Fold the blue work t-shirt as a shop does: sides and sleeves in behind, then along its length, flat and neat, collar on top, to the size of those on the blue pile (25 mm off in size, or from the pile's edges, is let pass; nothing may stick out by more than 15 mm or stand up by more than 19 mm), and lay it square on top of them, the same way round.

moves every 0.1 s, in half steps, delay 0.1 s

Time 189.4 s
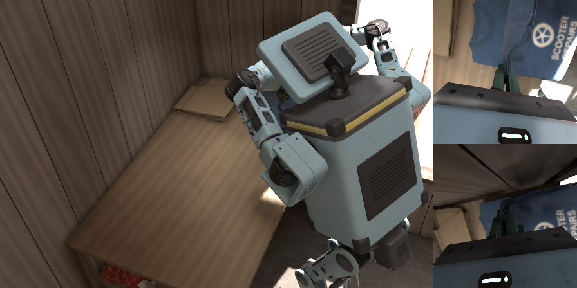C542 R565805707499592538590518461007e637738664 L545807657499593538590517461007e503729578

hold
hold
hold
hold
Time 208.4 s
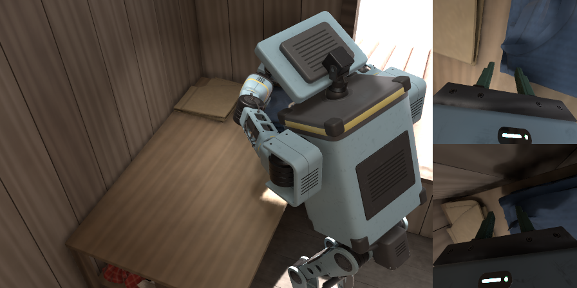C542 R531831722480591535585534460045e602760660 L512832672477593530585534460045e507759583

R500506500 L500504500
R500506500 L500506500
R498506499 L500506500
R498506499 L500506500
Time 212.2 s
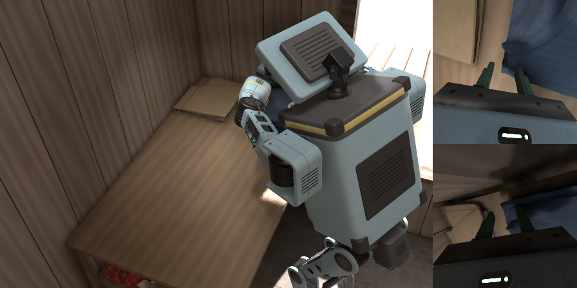C542 R531833725480591535585534459045e598763658 L510835672477593530585534460045e508762583

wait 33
R499502502
R496502502 L496502502
R493502502 L495502503
R492502504 L493502505
R492502504 L493502505
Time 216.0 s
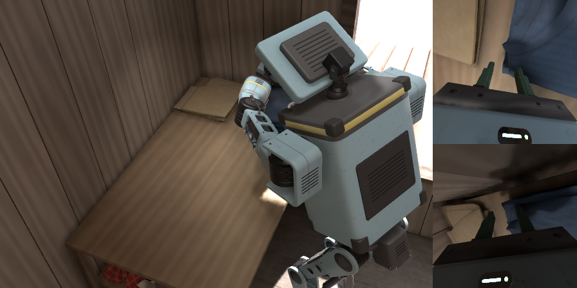C542 R530833726480591535585534459045e597763657 L509835673477593530585534460045e508762583

R492502504 L493502505
R490502503 L493502505
R492502504 L493502505
R492502504 L495500506
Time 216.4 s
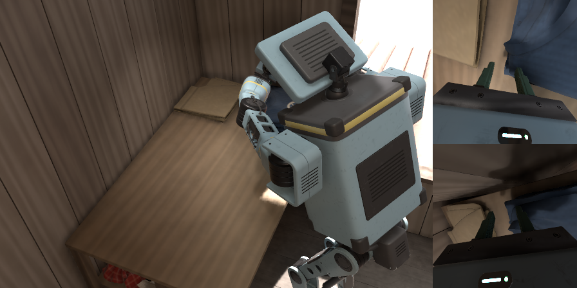C542 R529833726480591535585534459045e594764656 L508835674477593530585534460045e509763584

hold
L499502502
hold
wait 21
R499494502 L500494500
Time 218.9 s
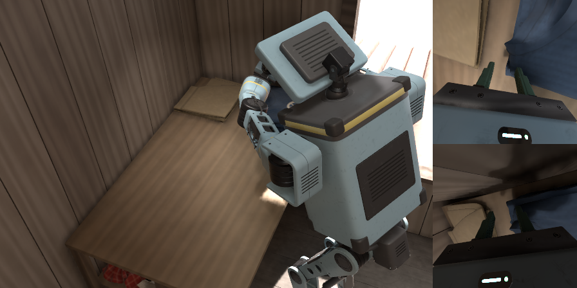C542 R528833727480591535585534459045e592765654 L507835674477593530585534460045e510763584

R499486502 L500486500
R500478500 L499478502
R501476498 L502474501503502500500
R500474497 L500474503508504496500
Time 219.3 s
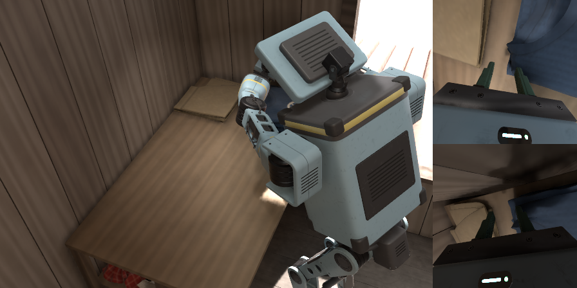C542 R528830727480591535585534460045e593763655 L507831674477592530585534460045e509761584

R497472495503500500500 L502474504509504495500
R496474489 L503476505509504495500
R497478488503500500500 L506478505509504495500
R497482488 L506480505509504495500
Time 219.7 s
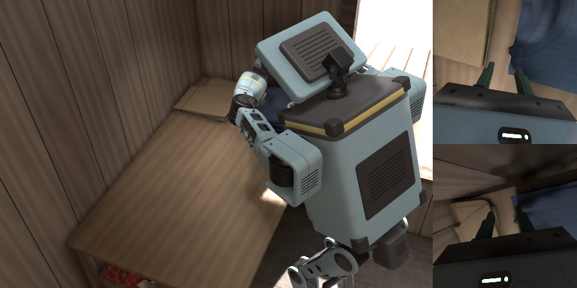C542 R527824725480591537585535460045e596758658 L508826675481591537585534460045e502757582

R499486489 L503484505508504496500
R499490492 L502492501
L502498501
hold
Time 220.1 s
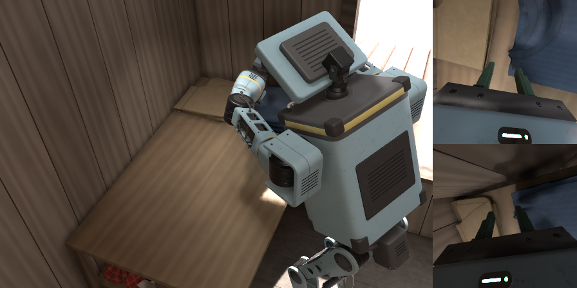C542 R527821723480591537585535460045e599756659 L509823676484589542585534460045e498755581

hold
R499504504503502500500 L500498497
R497508508504502501500 L498496496
R495512509506502502500 L498496496
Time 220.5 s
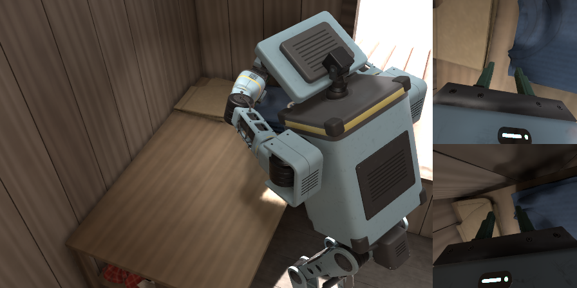C542 R527822724481590539585535460045e599756659 L509823676484590541585534459045e498755581

R494514508508502503500 L501494493
R494514508509502502500 L502492491503500500500
R495514506509502502500 L499492492
R496516502508504503500 L499492489e488484496
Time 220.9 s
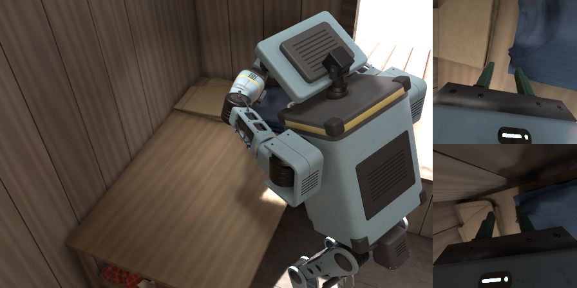C542 R526824725480588544583539461045e598757658 L509821674484589543585535460045e496753580

R498520499506502502500 L501490488
R498520496504502501500 L501488488501500498500
R496518492 L500490484502502497500
R491510485502500501500 L499490482
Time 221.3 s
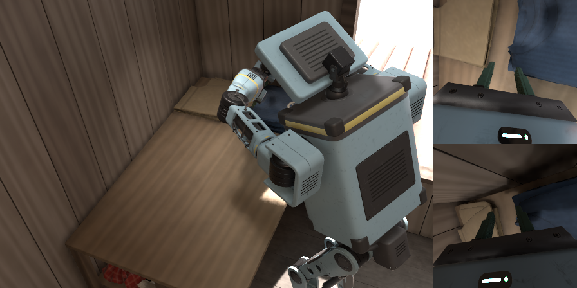C542 R525828725480586548582541461045e597759658 L509819672484589543585534460045e493750578

R491506480 L499490479503500500500
R491506480 L502490478
R492508481 L500490477
R491506483 L500490477
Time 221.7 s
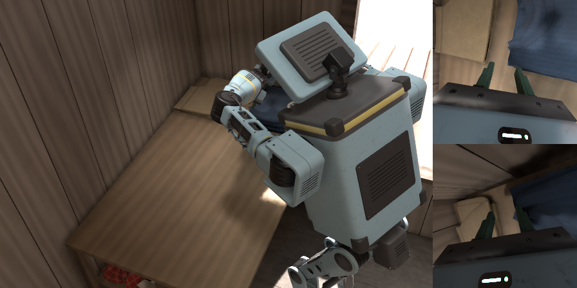C542 R523830721479585548582542461045e597759658 L509817667485588545585535460045e488747575

R493500487 L499490479
R497488490 L502490478
R499478494 L500492477
R501474496 L502492478
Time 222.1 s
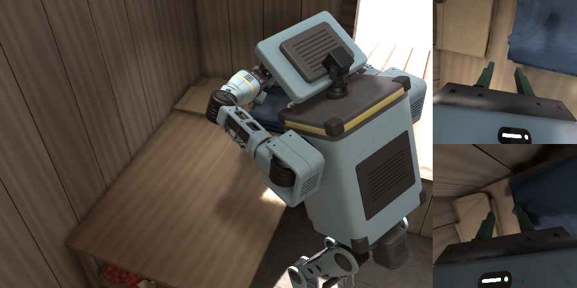C542 R522829718479585548582542461045e598758658 L509814663485588545585535460045e484745572

R501476493498500499500 L501492480500500497500
R502480491 L501490483
R501482488498500496500 L501492483e490484490
R503482490 L501492483498500499500
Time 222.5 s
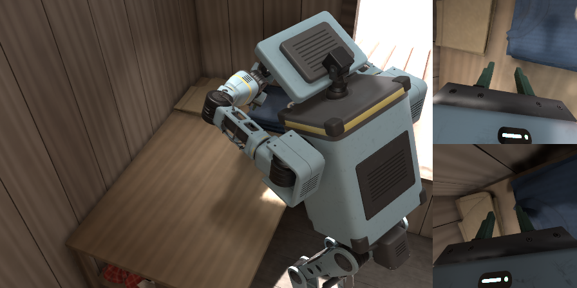C542 R522824717480586548582541461045e599755659 L509812659486588545585534460045e480743569

R503484487 L502494484
R504486488500500497500 L501494486498500499500
R504486488 L500494487
R503486487497500498500 L499494489500500497500
